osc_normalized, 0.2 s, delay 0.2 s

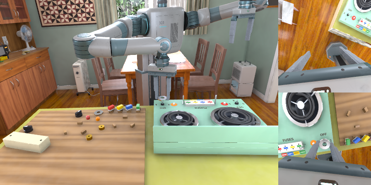R 462 -276 107, 0 0 -100, -76 -65 0, 47. L 459 262 329, 0 0 -100, 0 -100 0, 128. Base. Camera 1165 -752 507, -82 40 -40, 46 89 -5

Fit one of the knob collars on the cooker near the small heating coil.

[0.001, 0.002, -0.102, 0.000, 0.000, 0.000, 0.42, 0.000, 0.000, 0.000, 0.000, 0.000, 0.000, -1.00, 0.000, 0.000, 0.000]
